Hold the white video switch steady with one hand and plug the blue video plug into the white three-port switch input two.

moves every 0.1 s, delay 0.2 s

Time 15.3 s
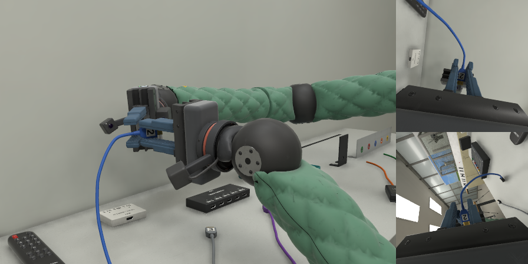C510 R475531417491508401507599507026e576533554 L480531419423499563495400492019e605610331

R503498516506500507500 L501499505492504503500
R502499513509500509500 L500500507488506504500
R503501514511500511500 L498502510486508504500
R503503517511500512500 L497505513485508504500
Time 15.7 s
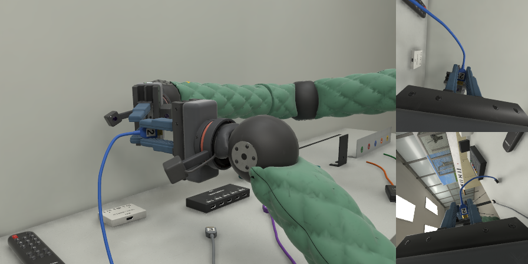C510 R476531426490515402498599515026e580529560 L480531421426503567498400503019e601605323

R502505519512500512500 L495506515484508505500
R502507520512500512500 L494508517484508505500
R502508520511500511500 L494509517484508504500
R502509519510500511540 L493510518485509504500e478469494
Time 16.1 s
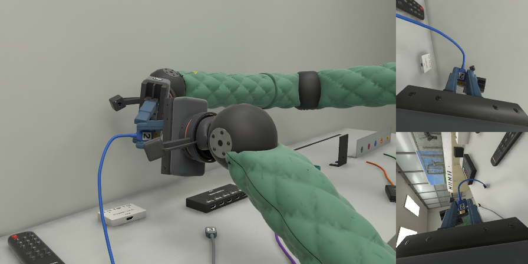C510 R476534434486529405480593531026e583523565 L477535428434515573507404526019e592592315

R501510519511500511540 L492511518485509504500e478469498
R501512519511499511540 L491513519485508504500e479471504
R501512519510499511527 L491513520485508504500e480473509
R501513519510500511500 L491513520484509504500e481474513
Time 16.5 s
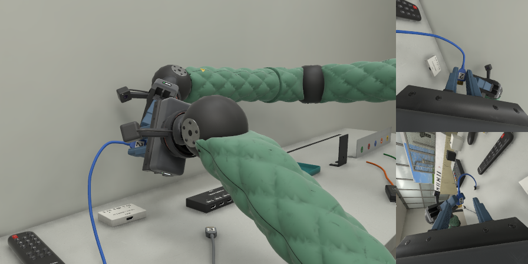C510 R476539443480540411465582545066e587520570 L473541436442529576517413546019e584580313

R501513518510500511500 L491514519485509504500e481476516
R501514518510500511500e504497504 L491515519485509504500
R501515516510500510500 L491515519485508504500
R500513516510501510500 L490514519485508504500
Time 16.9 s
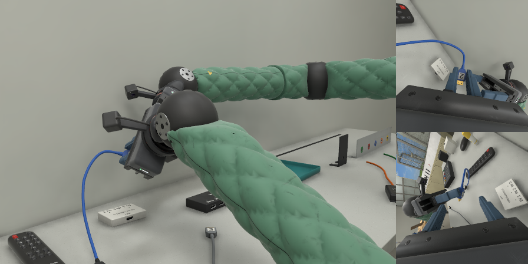C510 R476547452473549417452568556078e592517574 L468548446450544575530427562019e576569318

R500515515510501510500 L490515518485509504500
R500515513510500510500 L491515517485509504500
R499516512510500510500 L491515517485509505500
R499516511509500510500 L492515516485509505500
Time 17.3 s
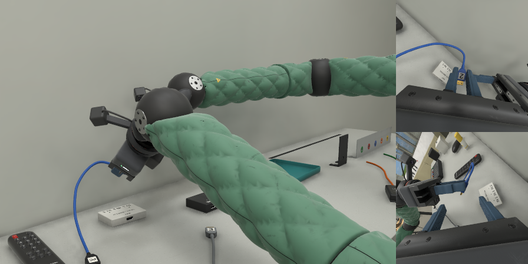C510 R475554459464556425443550565078e595516578 L463555454457558570543445572019e569559327

R499515509509500510500 L492515515485509504500
R499514508509500510500 L492514514485508504500
R499515506510500510500 L493515513485509505500
R498514505509500510500 L493514511485509505500
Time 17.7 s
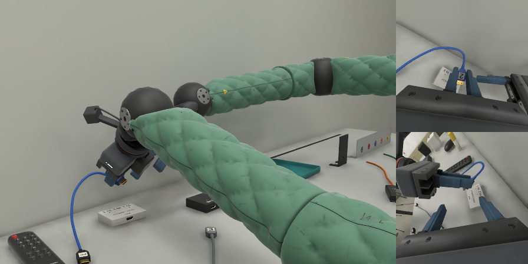C510 R474561463455559433437532570078e597515579 L458563462462570560556465575019e564550337

R498514502509500510500 L493514510485509505500
R498514501509501509500e493500494 L494514509485509505500
R498514500509501509500e490499492 L495513507486509505500
R499511498508500508500 L497510506488508504500
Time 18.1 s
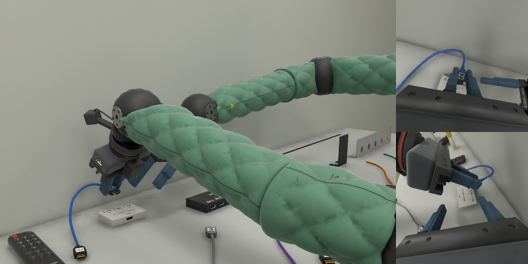C510 R473568465447560440433515573078e598515580 L455570466464579550567484573019e562544345

R499507497505500506500 L498508503491505503500
R499501498503500503500 L499500501495503502500
hold
hold
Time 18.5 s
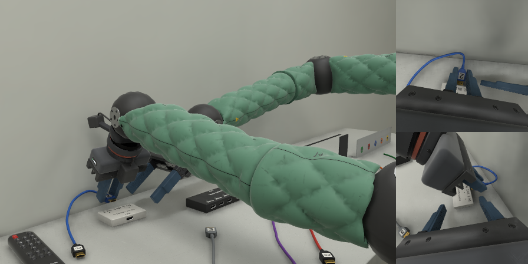C510 R472573465441560446433500574078e596514578 L453575468465585540575500566019e560539354

R500505497 L502503501
R497511495500501500500 L502508502500500499500
R496512494 L502509501
R496509494 L501507500
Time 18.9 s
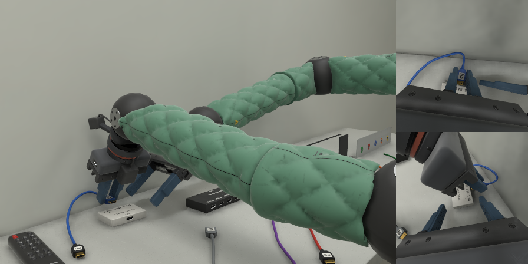C510 R471575464441560447433500575078e595515577 L453577469465585540575499566019e560540355

R497505495 L501505499
R499502496 L502502499
R500500498
hold
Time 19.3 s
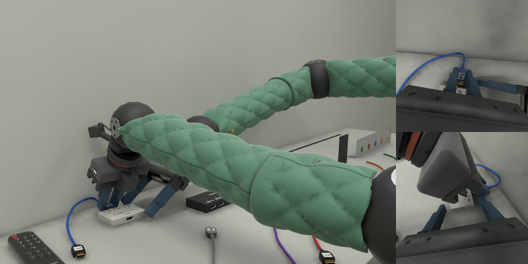C510 R469579463440560447434500575078e593517575 L453580469466585540575499566019e561541355

hold
R502498498500500500463
hold
hold
hold
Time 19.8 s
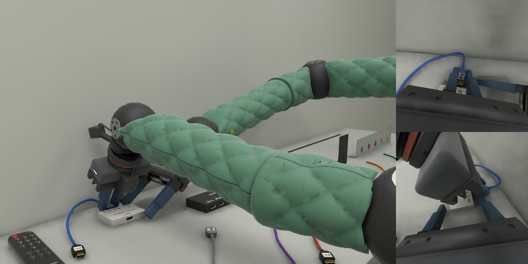C510 R469579462441560447434500575070e593517575 L453580469466585540575499566019e561541355

hold
hold
R501499499
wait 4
L501498498499500501500
hold
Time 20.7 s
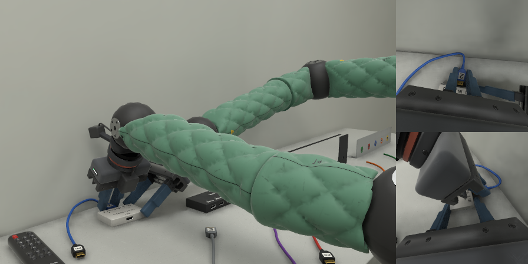C510 R469579462440560447433500575055e593517575 L453580469466585540575499566019e561541356

L501498497
L502498497
R502499499
L503498498
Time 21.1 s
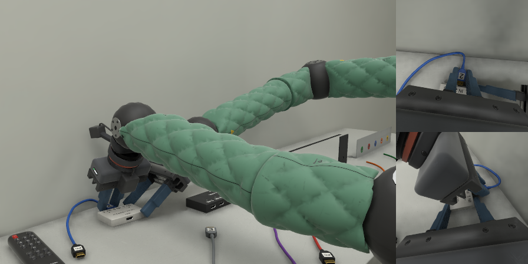C510 R469579462440560447433500575055e593517575 L453580468465585539575500566019e561541355

L504498497
L504498496
L503498496
hold
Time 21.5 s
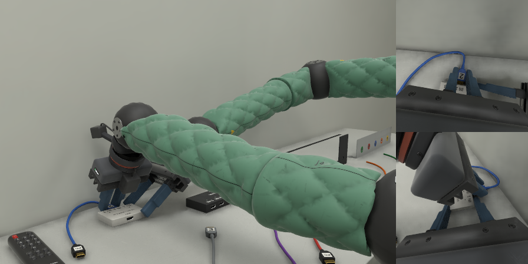C510 R469579462441560446433500574055e593517575 L454580468465585539575501566019e561541353

hold
R500499500
hold
L503499496
R499499501 L504499494499500499500
R498499502 L505499494
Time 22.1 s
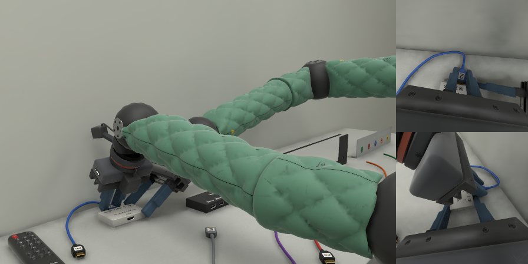C510 R469579462441560446433500574055e593517575 L455580467465585539575500566019e561542353

R497499503501503501500 L505499494
R496499504 L505498495499499499500
R495499505 L505498494
R496499505 L504498496499500499500
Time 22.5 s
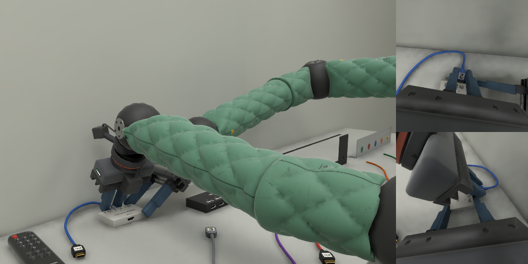C510 R469579462441560446433500574055e593517575 L455580466465585539575500566019e561542351

hold
R498499504 L503498497
R499499502501502500500 L502499499
R500499501 L500499500
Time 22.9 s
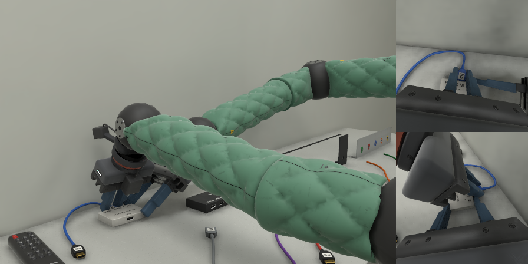C510 R469579462441560446433501574055e593517575 L455580466465585539574501567019e561542351

R501499500501501501500 L499498501500500500500
R502499499 L500498500501500501500
hold
L500499499
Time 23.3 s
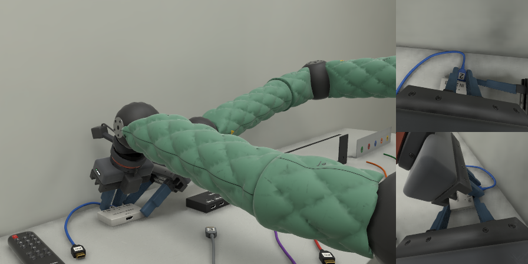C510 R468579463440560447434500575055e593518575 L455580467465585539575500566019e561541352

hold
R502499498500499500510 L500499499500500500510
R502499498500499500508 L500499499500500500505
hold
R502498499
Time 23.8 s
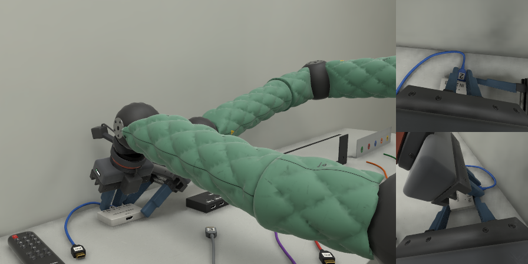C510 R469579462440560447433500575065e593518575 L455580467465585539575500566022e561541352

R503497499500500500528 L502496499
R506491502e500497500 L503489498
R510483506e503493503 L504480495500500501536
R517473510e509491508 L506468491
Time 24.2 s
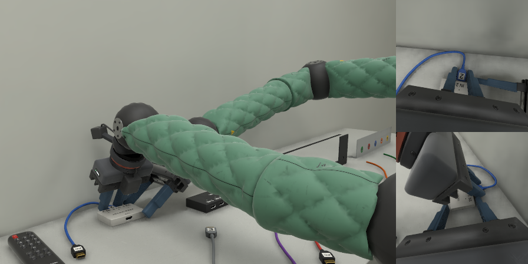C510 R469578463441560447433500575068e594517576 L455579466465585539575500566024e561541352

R523467511e516492513 L508461486
R526462510e517490513 L510457482e498487489
R526464506e515490511 L511459480e498490489
R521472504 L509469482
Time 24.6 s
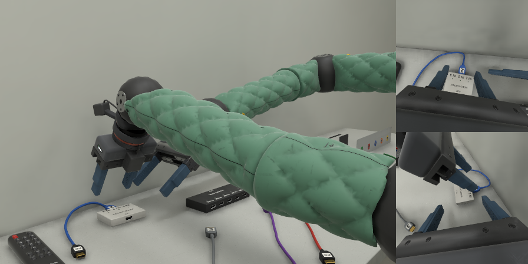C510 R478565468440560447433500575091e602511583 L458563461464585539575501566060e560535344

R514480501 L506478488
R508490500 L503489493
R503496499 L502495497
hold
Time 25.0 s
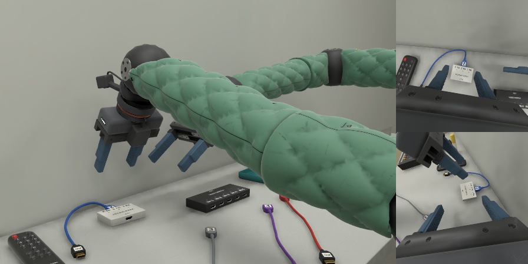C510 R485556470440560447433500575091e608509587 L461553455465585539575501566060e560532338

hold
hold
R502498499
hold
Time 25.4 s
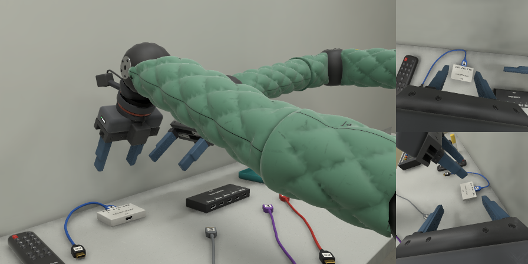C510 R485556470440560447433500575091e608508587 L461553455465585539575501566060e560532338

hold
hold
hold
hold
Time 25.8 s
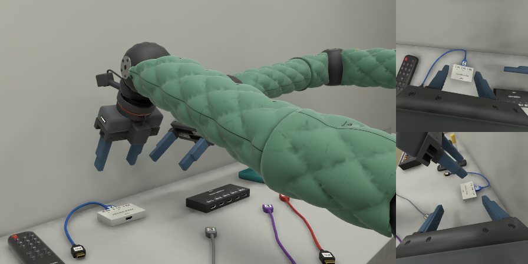C510 R485556470441560447433500575091e608509587 L461553455465585539575501566060e560532338

hold
hold
hold
hold
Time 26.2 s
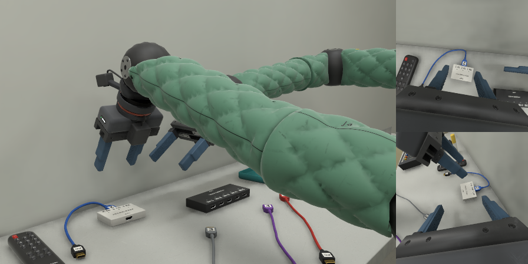C510 R485556470441560447433500575091e608509587 L461553455465585539575501566060e560532338

done
